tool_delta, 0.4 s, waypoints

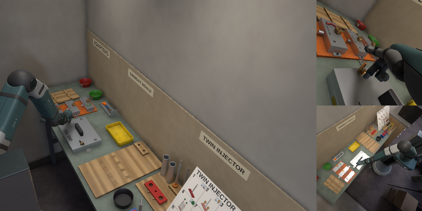R -428 1015 1198, 0 95 31, 22 -30 93, 0, tips 52 87 90, 15 58 127, 6 44 75. Base. Camera 1069, 7 57 82, 99 -12 0

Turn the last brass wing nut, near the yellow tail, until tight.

R530521509500501497500t479458489i496492498m500500501 B500500500
